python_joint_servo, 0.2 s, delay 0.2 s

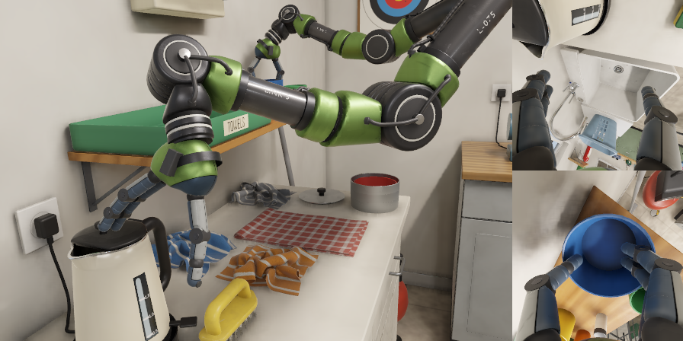R joints 11 57 58 -148 78 -49, 827 -298 392, 17 1 -99, -76 -64 -14, 55, tips 0 -30 145, 12 42 147, -12 42 147. L joints 41 36 75 -29 -112 -45, 532 686 250, 33 34 -88, -94 6 -33, 126, tips 0 75 145, 12 -74 147, -12 -74 147. Torso joints 825. Base. Camera 176 1068 482, 44 -86 -26, -89 -44 -5
right.servo_j([0.191, 0.996, 1.010, -2.575, 1.367, -0.848])
right.gripper.move(0.055)
right.move_thumb(0.000, -0.030, 0.145)
right.move_index(0.012, 0.042, 0.147)
right.move_middle(-0.012, 0.042, 0.147)
left.servo_j([0.717, 0.623, 1.314, -0.515, -1.955, -0.786])
left.gripper.move(0.126)
left.move_thumb(0.000, 0.075, 0.145)
left.move_index(0.012, -0.074, 0.147)
left.move_middle(-0.012, -0.074, 0.147)
torso.move(0.825)
base.move(0.000, 0.000, 0.000)

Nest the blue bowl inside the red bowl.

right.servo_j([0.192, 1.002, 1.023, -2.576, 1.383, -0.839])
right.gripper.move(0.126)
right.move_thumb(0.000, -0.074, 0.140)
right.move_index(0.012, 0.072, 0.141)
right.move_middle(-0.012, 0.074, 0.140)
